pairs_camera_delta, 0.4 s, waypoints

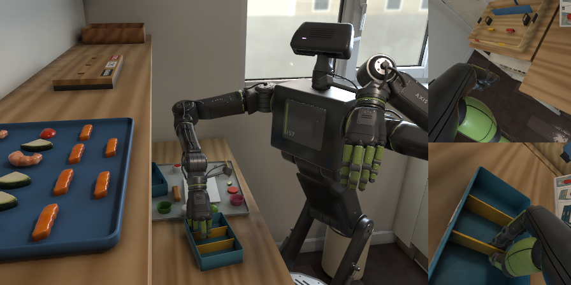R -29 285 1131, 1 92 39, 14 39 -91, 0, tips 15 38 124, 24 51 126, 6 55 125, -10 43 56, -22 42 51. L 297 61 780, 1 92 40, 42 -36 83, 96, tips 15 12 123, 21 -106 124, 4 -106 125, -13 -107 122, -28 -104 102. Base. Camera 740, 0 -92 -40

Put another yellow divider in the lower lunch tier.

R: position x=+0 y=+0 z=+0 grip=+17 thumb thumb_x=+0 thumb_y=-6 thumb_z=+0 index index_x=-1 index_y=+15 index_z=-1 middle middle_x=+0 middle_y=+6 middle_z=+0 ring ring_x=+0 ring_y=-1 ring_z=+3 little little_x=+0 little_y=-1 little_z=+3 | L: position x=+0 y=+0 z=+0 rotation rx=-0.1 ry=+0.0 rz=+0.0 | base forward=+0 left=+0 turn_left=+0.0
